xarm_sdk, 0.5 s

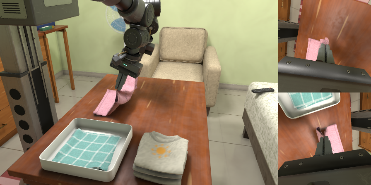R 433 -157 159, -36 0 -93, -93 10 36, 3. L 433 156 159, -36 8 -93, 93 12 -35, 3. Camera 677 -901 510, -19 88 -44, 98 21 0
right.set_servo_cartesian([432.5, -156.5, 158.8, 159.0, -1.7, -95.2])
right.set_gripper_position(19)
left.set_servo_cartesian([432.9, 156.1, 158.7, -159.2, -6.8, 94.6])
left.set_gripper_position(23)

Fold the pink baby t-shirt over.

right.set_servo_cartesian([474.7, -156.9, 129.2, 160.8, -2.5, -97.5])
right.set_gripper_position(4)
left.set_servo_cartesian([475.9, 155.6, 128.1, -161.4, -7.5, 97.3])
left.set_gripper_position(5)
